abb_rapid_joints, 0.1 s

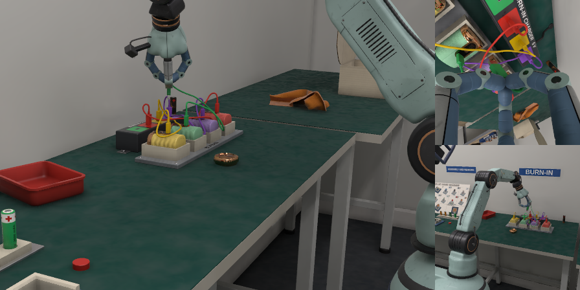R joints 6 22 68 -24 66 62, 602 -161 155, 18 -41 -89, 46 -77 45, 2, tips 0 -12 131, 7 1 134, -8 1 134. Torso joints 87. Base. Camera -85 1070 381, 40 -88 -26, -91 -42 3
MoveAbsJ [6.4,21.6,67.9,-23.9,65.9,61.7], vmax, fine, tool0;
g_MoveTo 1.9;
Set_thumb [0.0,-11.8,130.9];
Set_index [7.2,1.2,134.2];
Set_middle [-7.6,1.0,133.5];
Set_torso [86.6];
Set_base [0.0,0.0,0.0];

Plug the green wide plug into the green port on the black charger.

MoveAbsJ [2.5,26.1,62.1,-30.7,71.3,73.8], vmax, fine, tool0;
g_MoveTo 0.0;
Set_thumb [0.0,-11.4,130.8];
Set_index [-1.6,-0.6,128.8];
Set_middle [-0.4,0.6,128.9];
Set_base [0.0,0.2,0.0];
